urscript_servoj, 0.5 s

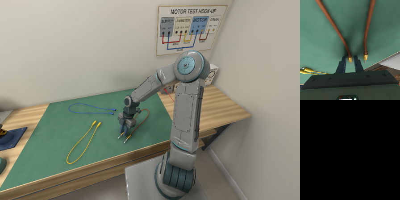R joints 34 34 61 130 0 38 -100, 355 198 15, -28 41 -87, -83 -56 0, 24. Torso joints 415. Base. Camera 1 126 610, 69 -21 -69, -29 -96 0
servoj([0.5999, 0.5960, 1.0710, 2.2667, -0.0069, 0.6644, -1.7441])
rq_move(200)
set_torso([0.415])
set_base([0.000, 0.000, 0.0000])

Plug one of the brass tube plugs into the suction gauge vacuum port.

servoj([0.5936, 0.5997, 1.0692, 2.2660, -0.0117, 0.6646, -1.7448])
rq_move(255)
set_torso([0.414])
set_base([0.000, 0.000, 0.0003])
